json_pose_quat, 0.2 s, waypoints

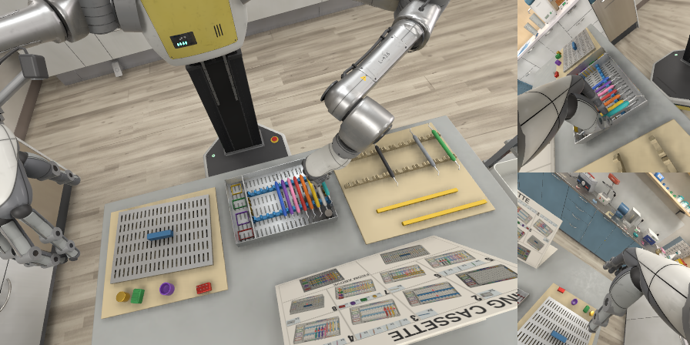R 680 -207 395, 0 0 -100, 100 0 0, 104, tips 9 -10 133, 25 112 135, 7 113 135, -11 113 131. L 564 232 63, -1 15 -99, -2 99 15, 0, tips 17 -40 134, 17 -62 135, 7 -49 68, -11 -46 60. Base. Camera 882 85 721, -50 -2 -87, 21 97 -15
{"right": {"position": [0.680, -0.207, 0.395], "rotation": [0.000, 0.707, 0.707, -0.001], "gripper": 0.104, "thumb": [0.009, -0.010, 0.133], "index": [0.025, 0.112, 0.135], "middle": [0.007, 0.113, 0.135], "ring": [-0.011, 0.113, 0.131]}, "left": {"position": [0.564, 0.232, 0.063], "rotation": [0.004, 0.010, -0.997, -0.074], "gripper": 0.000, "thumb": [0.017, -0.040, 0.134], "index": [0.017, -0.062, 0.135], "middle": [0.007, -0.049, 0.068], "ring": [-0.011, -0.046, 0.060]}, "base": [0.000, 0.000, 0.000]}

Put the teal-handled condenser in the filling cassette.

{"left": {"position": [0.575, 0.138, 0.063], "rotation": [0.003, 0.006, -0.999, -0.045], "thumb": [0.018, -0.049, 0.132], "index": [0.018, -0.054, 0.133], "ring": [-0.011, -0.045, 0.061]}}
